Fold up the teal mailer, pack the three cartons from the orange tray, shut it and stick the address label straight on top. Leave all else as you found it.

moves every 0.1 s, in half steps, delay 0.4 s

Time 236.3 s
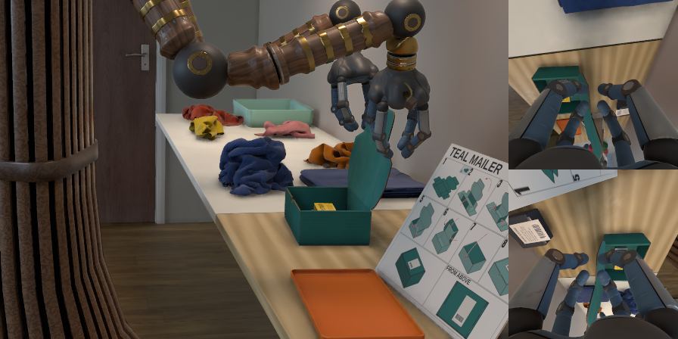C512 R578574665505596526427486566032t500474679i525500678m500525679r474500679e474534634 L570575752516596475563509577032t500526679i526500679m500475679r475500679e466551787

Rt500505500i495500500m500495500r506500500 Lt500494500i494500500m500505500r506500500
Rt500505500i495500500m500495500r506500500 L494496501500500500500t500494500i494500500m500505500r506500500
Rt500505500i495500500m500495500r506500500 Lt500494500i494500500m500505500r506500500
Rt500505500i495500500m500494500r506500499 Lt500499499i499500499m500506500r502500499
R498498500500502500500t500505500i499500500m500499500r502500499 L498500500500498500500m500506500
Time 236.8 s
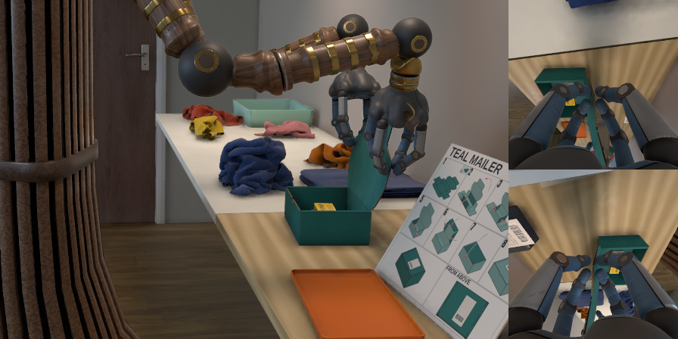C512 R576585668496597526425480563019t500481679i520500679m500520679r481500679e477533636 L569585749506597475565515575017t500518679i519500679m500480679r481500679e467551787

R490498500500514502500t500504497i493500496m500492495r509500495 L491498498500486500500t500493496i490501495m500507496r509500495
R482496500499528502500t500512492i481499488m500481487r521500487 L483496498499472502500t500484492i478501488m500517488r521499488
R476496502498534500500t500519487i471499480m499470479r530500479 L478494495499466502500t500476486i469501480m499527479r531499480
R476494504500534498500t500521486i471499480m498470479r531500478 L476494495498466500500t500476485i468502478m499531477r531499479
R477494505500534498500r529501479 L478496493500464500500r529500480
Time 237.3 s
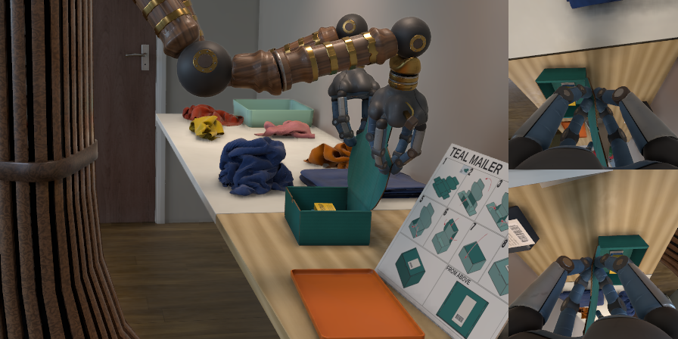C512 R576584668496597526426480564008t500487680i515500680m500515680r486500680e476534636 L568585749506597475564516575008t500514679i516499680m500487680r485501680e467551787

R479496505500536500500m497472480 L477498491500464500500t500478486m497531478
R477498507500534500500t500520487i473500481 L479498490498466499500
R478498509500534498500m496472480 L479498489498466499500
R476498512500534498500 L478496487500464498500
R476498512500534498500 L478498485500464498500
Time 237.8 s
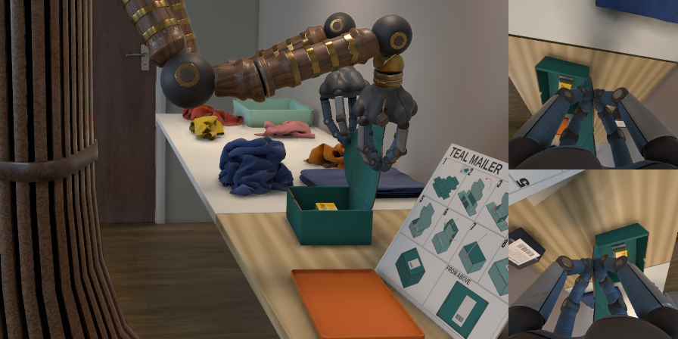C512 R571584668504597525448480583004t500489678i512500677m502512678r490500678e467540639 L563584748512597477538517591003t500510679i512499678m502488678r490500678e459553785

R476500512501534498500 L480498484498466499500
R477500514501534496500 L479498482497466497500
R477500516501534496500 L479500482497466497500i470503479m497531477
R477500516501534496500 L479500482497466497500
R479502515501534496500 L481500482499466496500
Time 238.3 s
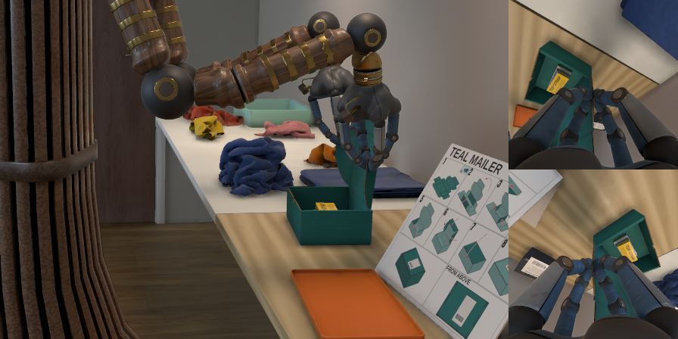C512 R566583669513597522478482596004t500489678i512500677m502512678r490500678e457547645 L558583746520596482506517598003t500510679i511499678m501488678r489500678e451555783

R479502515501534496500t500520486i473498481m495472480 L481502482499466496500
R479502517503532495500 L483502481497466495500
R480504519503532495500 L483502481497466495500
R480504519503534495500 L483504479497466495500
R482504519503534495500 L485504481497466495500
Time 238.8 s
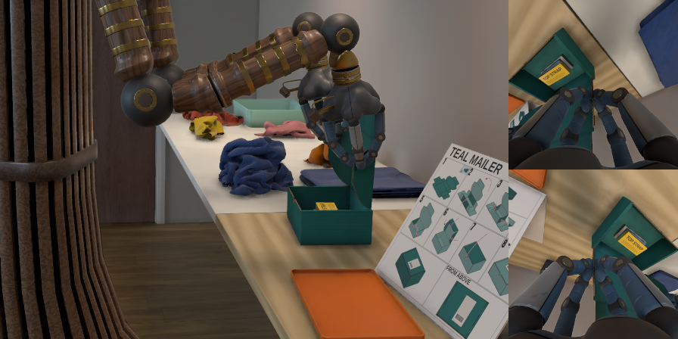C512 R560584672523596516510481598004t500489678i512501677m501512678r490500678e446552653 L553583742527596489474519595002t500510678i511498678m501488678r489500678e443557782

R482504519503532493500 L485504481497466495500
R482506519504532493500 L487504480497466495500t501479486i470504480m496532476r528501481
R484506518504534493500 L487504480496466493500
R484508518504532493500 L487506480496468491500
R477512516507524484500 L480512484498474484500
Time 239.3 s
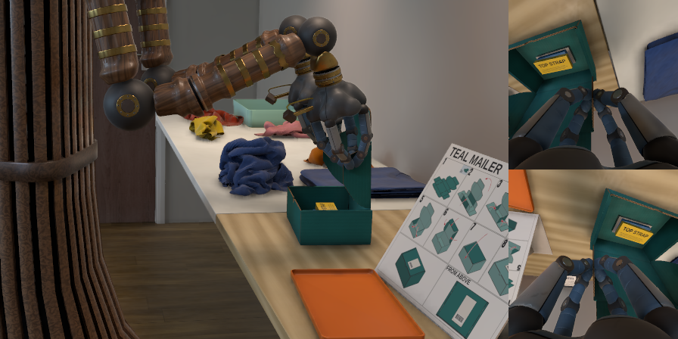C512 R556585676532594509540477589003t500489677i512501677m501512678r490500678e436556660 L550585737534594497445522580002t500510678i511498678m501488678r489500678e438557781

R472516511505516478500 L473516488499482478500
R479512505502510483500i473497481m494472480r528502480 L478510493500492484500
R491504504 L491502498501498494500
hold
Lt501478486i471505479
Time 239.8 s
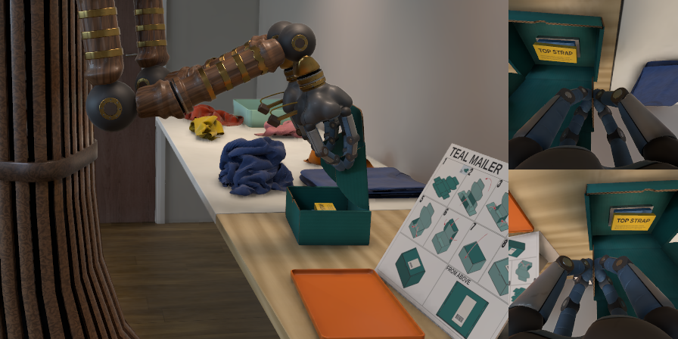C512 R552587680542591503562469572003t500489677i512501677m501512678r490500678e424557667 L546587732542591506425530559002t500510678i511498679m500488678r489500678e433558781

hold
hold
hold
hold
hold
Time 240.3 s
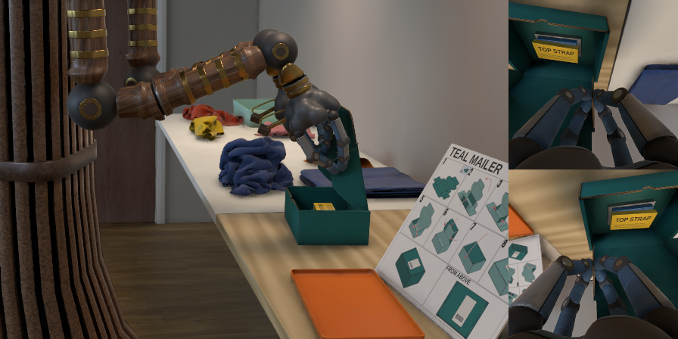C512 R549588680549587502563464569003t500489677i512501677m501512678r490500678e416558671 L544588732548588508425536556002t500510679i511498679m500488678r489500678e428558781

Rt501520486i473496481m493472480
hold
R496500501 L496500501500500498500t501478485i471506479m496532475r527500481
R487510499501498487500e457498508 L485510499501500485500
R475522498504498472500 L475522498504500472500
R465530498502498467500 L467528498504502466500
R467532498502498465500 L467530499504504466500
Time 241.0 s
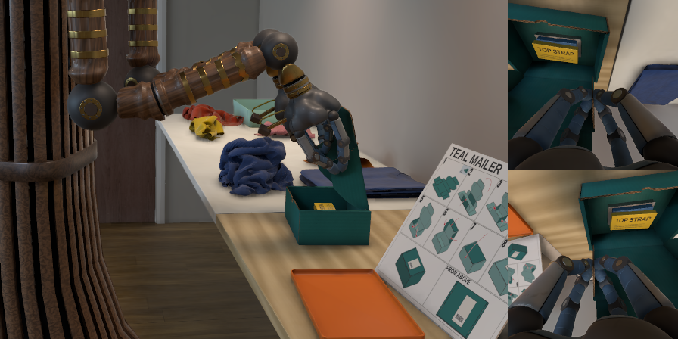C512 R549588680549587502562464569003t500489677i512501677m501512678r490500678e416558672 L544588732548588508426536556002t500510679i511498679m500488678r489500678e428558781

R473534498502496465500e405482514 L471532501506506466500
R476536495500494465500t501520486i474495481r528503480e416480499 L476534502508506465500
R478540495500494465500 L478536501508506465500t501478486i471507480r527499482
R478540495500496465500 L477536499506506466500
R479542497500496465500 L480538501506504466500
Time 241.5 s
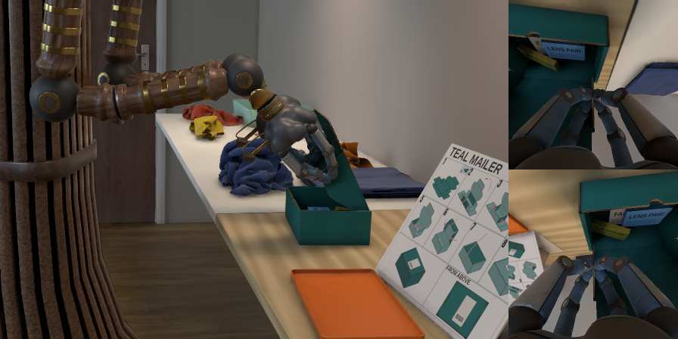C512 R543594680570572505549448569003t500489677i512501677m501512678r490500678e394555679 L538594732568573509438551559002t500510679i511498679m500488678r489500678e409556786

R481540496499496467500 L482536500507504468500
R486528495499500480500 L485524497505504478500
hold
Rt501520486i474494482m492472480
hold
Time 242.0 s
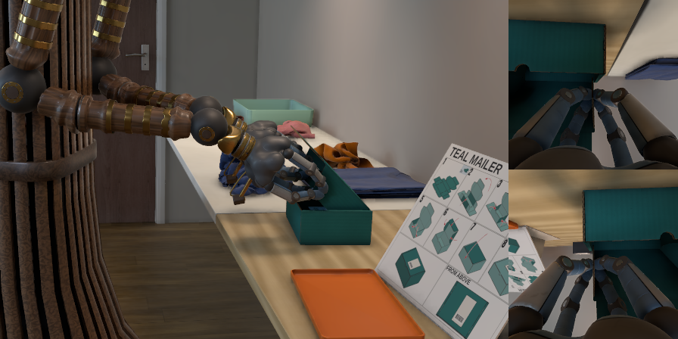C512 R539603679589546508527436572003t500489677i512501677m501512678r490500678e376551676 L534604732588547510458564565002t500510679i511498679m500488678r489500678e394553791

Lt501482488i476504484m497527480r522499486
Lt500493496i490503495m498511494r509500495
L496498499t500501500i501500500m500499500r499500500
Lt500501500m500499500r499500500
L496496501t500501499i501500499m500499499r499499499
L496494499t500501499i501500499m500498499r498499499
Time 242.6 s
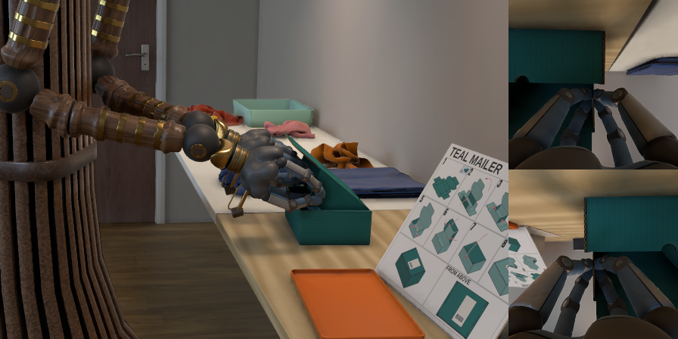C512 R538605678591540508523434572003t500489677i512501677m501512678r490500678e373550673 L533605732591541510463565566002t500510679i511498679m500488678r489500678e393552792

L489492498t500505499i504501499m500495499r495499499
L469486497t500512500i510501500m499489500r488499500
L448476498t500517500i512501500m499488501r484499500
L445474511501498504500t500514499m500492501r485499500
Rt501520486i474493482m491472480r528504480 L452476534504494509500t500504499i505501500r495499501e450480506
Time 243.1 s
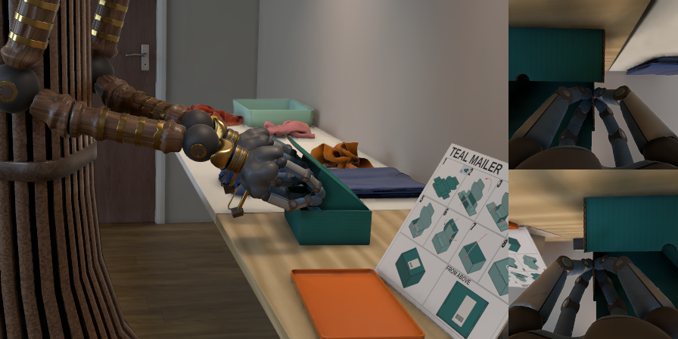C512 R538605678591540508523434572003t500489677i512501677m501512678r490500678e373550673 L532605732591541509464565566010t500514679i514498679m501485678r486501678e392552792

L469484561506490517500t500497500r501500501
L486490579507486523500
L494492590508484525500r503500500
L496494587508486525500
L496496554504490518500
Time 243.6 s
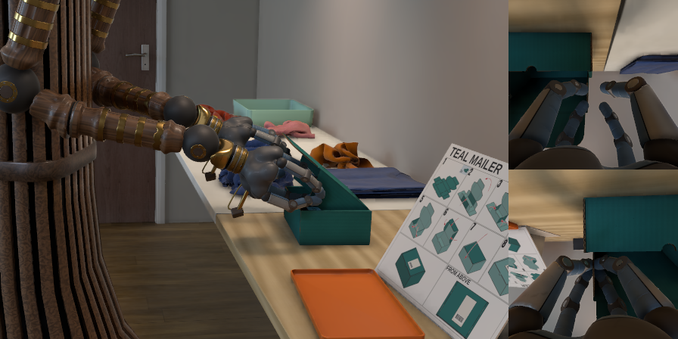C512 R538605678591540508523434572003t500489677i512501677m501512678r490500678e373550673 L519599737588546513458562567037t500530678i526499679m500474679r470500678e382548795

Rt501520485 L498498519
Rt501520485m490472479
Rt501520485 L500498500
Rt501521486i475493482r528505480
Rt501521486
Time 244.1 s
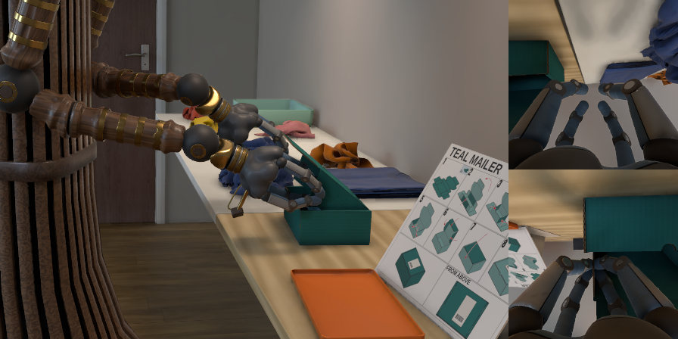C512 R538605678591540508523434572003t500489677i512501677m501512678r490500678e373550673 L518598756575561524440548564034t500527679i526500679m500474679r473500679e377546794

L509498502495498503500t500505500i506500500m500494500r495500500
L526496506484494512500t500511500i511500500m500489500r489500500
Rt501521485 L541494507475492518500t500515500i516500500m500484500r484500500
Rt501521485 L545494506472492521500t500517500i518500500m500482500r482500500
Rt501521486 L547492508470492521500t500517500i519500500m500481500r481500500
Rt501521486 L545492508470492521500t500517500i519500500m500481500r481500500
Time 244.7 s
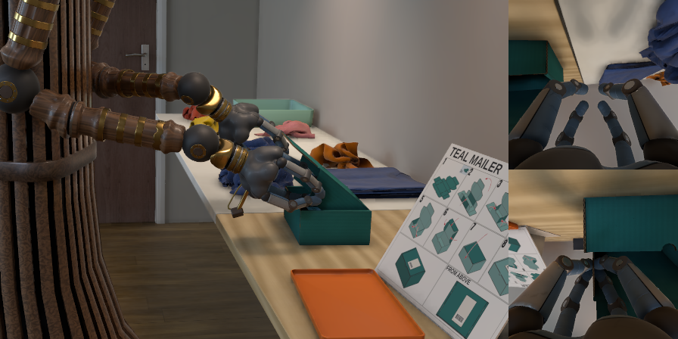C512 R538605678591540508523434572003t500489677i512501677m501512678r490500678e373550673 L518598756575562524439548563036t500528679i527500679m500473679r473500679e378546794

Rt501521486 L545492506472492521500t500516500i518500500m500482500r482500500
Rt501521485 L545492506472492521500t500511500
Rt501521485 L545492508472492523500
Rt501521485i475492482 L543492508470492521500
Rt501521486m489472480 L543494508470492521500
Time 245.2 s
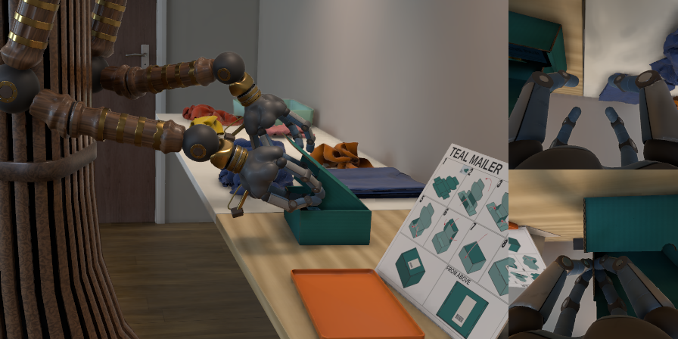C512 R538605678591540508523434572003t500489677i512501677m501512677r490500678e373550673 L530597758559580511425549545087t500554679i553500679m500447679r447500679e392552788

Rt501521486i475492483 L544494510472492521500
Rt501521485 L545494508472492521500
Rt501521485 L545494506472492521500
Rt501521485 L543494506472492521500
Rt501521485 L542494505472492521500
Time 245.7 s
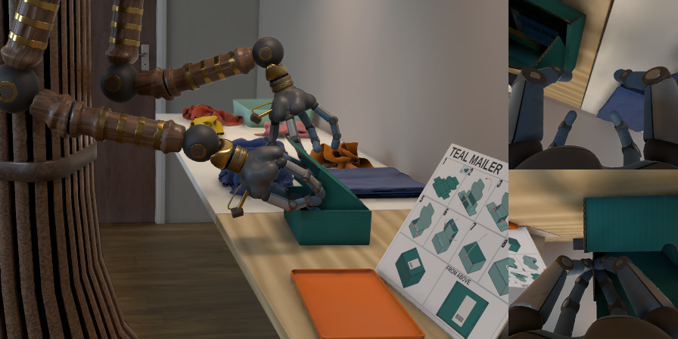C512 R538605678591540508523434572003t500489677i512500677m501512678r490500678e373550673 L542596759541591492413542525109t500564679i565500678m500435679r436500679e414557784

Rt501521485 L543494498472492521500
Rt501521485 L543496492472492521500
Rt501521485 L543498482472492521500
Rt502521485 L540500468472492523500
Rt502521485 L538502452474490522500
